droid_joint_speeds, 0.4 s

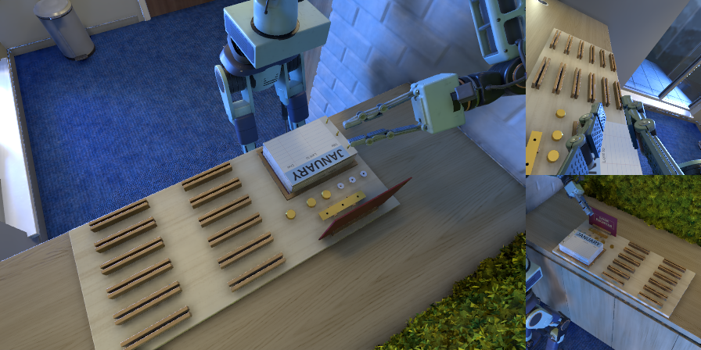R joints -32 51 -29 80 -35 91 82, 510 -96 248, -32 -87 -39, -75 -3 67, 26. Torso joints 389. Base. Camera 716 -445 687, -41 26 -87, 49 87 3

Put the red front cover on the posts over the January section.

[-0.03, -0.03, -0.08, -0.20, 0.09, -0.17, 0.43, 0.81, 0.000, 0.000, 0.000, 0.000]
